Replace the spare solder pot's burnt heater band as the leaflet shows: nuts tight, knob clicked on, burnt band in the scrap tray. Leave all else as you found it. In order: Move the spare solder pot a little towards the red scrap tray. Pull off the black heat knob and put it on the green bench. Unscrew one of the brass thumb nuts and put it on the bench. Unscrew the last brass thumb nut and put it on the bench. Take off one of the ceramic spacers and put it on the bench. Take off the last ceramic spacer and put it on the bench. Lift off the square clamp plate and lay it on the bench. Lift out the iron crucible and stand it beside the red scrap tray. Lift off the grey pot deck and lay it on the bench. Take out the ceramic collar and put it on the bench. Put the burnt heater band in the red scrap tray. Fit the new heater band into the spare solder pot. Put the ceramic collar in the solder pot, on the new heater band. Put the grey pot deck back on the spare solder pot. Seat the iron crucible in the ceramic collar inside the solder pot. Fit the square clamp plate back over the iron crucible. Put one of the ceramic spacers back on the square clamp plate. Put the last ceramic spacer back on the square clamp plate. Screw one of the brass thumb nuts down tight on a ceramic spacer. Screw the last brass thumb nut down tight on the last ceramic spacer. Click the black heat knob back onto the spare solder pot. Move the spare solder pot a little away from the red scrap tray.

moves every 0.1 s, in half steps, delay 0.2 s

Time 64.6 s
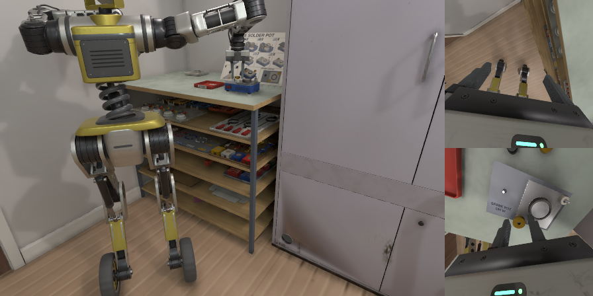C524 R517559590500600499600500493036e527487521 L378541593500600500597500526110e315489558

R500500500500620500500
R500500500498622499500
R500500500498622499500
R502500501500622500500
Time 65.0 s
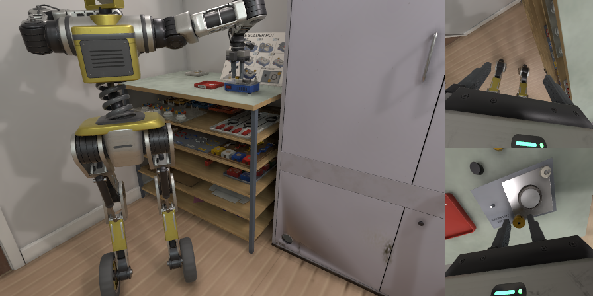C524 R517559590499600500575500434036e527486521 L378541593500600500597500526110e315489558

R500500500500620500500
R500498500500620500500e498494499
R500500500500620500500
R500500500500622500500
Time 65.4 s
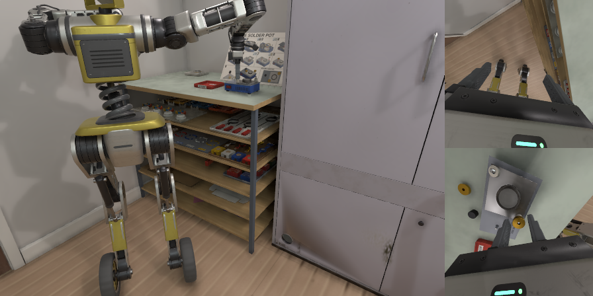C524 R517559590500600500485500401036e526484522 L378541593500600500597500526110e315489558

R500500500498622499500
R500500500498620499500e498492503
R500500500500620500500
R500500500500622500500
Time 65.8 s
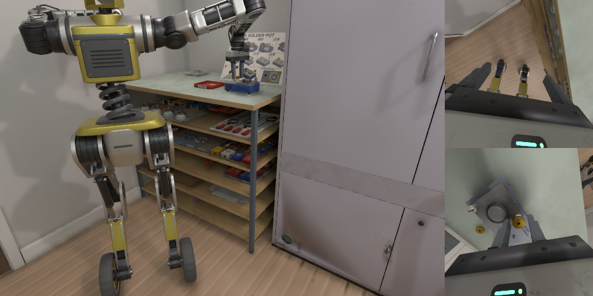C524 R517559590499600500420500440036e526482522 L378541593500600500597500526110e315489558

R500500500500622500500e498492503
R500500500498620499500
R500500500498620499500
R500500500500622500500
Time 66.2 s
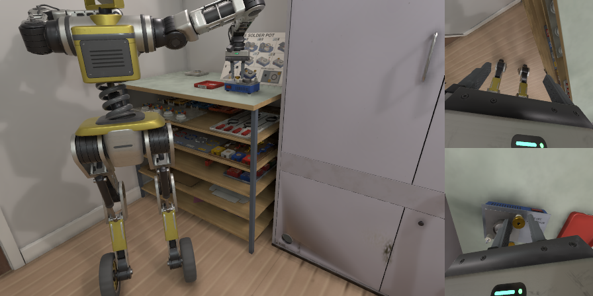C524 R517559590500600500406500534036e525480523 L378541593500600500597500526110e315489558

R500500500500622500500
R500500500500620500500e495490503
R500500500500620500500
R498500499500622500500
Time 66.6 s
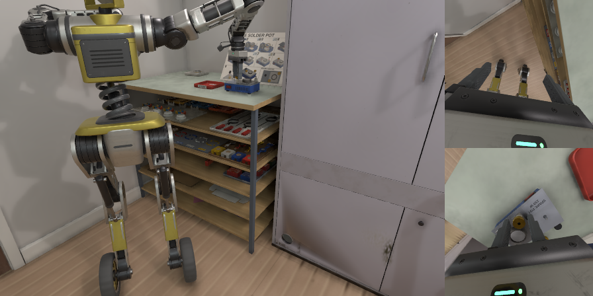C524 R517559590500600500467500594036e524477524 L378541593500600500597500526110e315489558

R500500500498622499500
R500500500497620500500e495488509
R500500500499612502500
R500500500500572500500
